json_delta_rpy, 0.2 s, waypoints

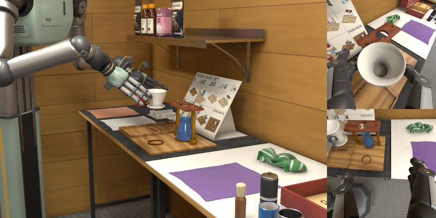R 550 -98 1055, 44 55 -71, 79 -62 1, 126, tips 0 -75 145, 23 74 147, 0 74 147, -23 74 147. L 504 211 1011, 82 -10 -57, -13 -99 -1, 80, tips 0 49 145, 23 -80 145, 0 -49 147, -23 -78 145. Base. Camera 1241 -1574 1333, -36 91 -20, 93 36 -1

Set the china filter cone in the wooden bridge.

{"right": {"position": {"x": 0.0, "y": 0.1, "z": -0.3}, "rotation": {"roll": 0.1, "pitch": 0.0, "yaw": 0.0}, "index": {"index_x": 0.0, "index_y": -0.1, "index_z": 0.0}, "middle": {"middle_x": 0.0, "middle_y": -0.1, "middle_z": 0.0}, "ring": {"ring_x": 0.0, "ring_y": -0.1, "ring_z": 0.0}}, "left": {"position": {"x": 25.0, "y": -43.3, "z": 3.2}, "rotation": {"roll": -0.5, "pitch": -0.1, "yaw": -6.5}, "grip": 0.52, "thumb": {"thumb_x": 0.0, "thumb_y": -16.9, "thumb_z": -1.0}, "index": {"index_x": 0.0, "index_y": 0.3, "index_z": 0.2}, "middle": {"middle_x": 0.0, "middle_y": 23.7, "middle_z": -2.0}, "ring": {"ring_x": 0.0, "ring_y": 0.3, "ring_z": 0.2}}}
